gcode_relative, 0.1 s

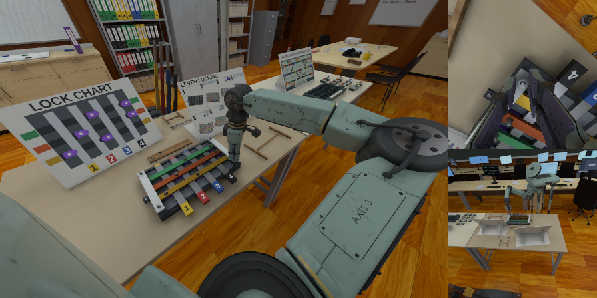R 642 190 69, 0 0 -100, -98 -21 0, 19. Base. Camera 230 37 512, 65 32 -68, 44 -90 0

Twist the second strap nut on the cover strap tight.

G91 G1 X0.0 Y0.0 Z0.4 A0.0 B0.0 C6.1 S25.6
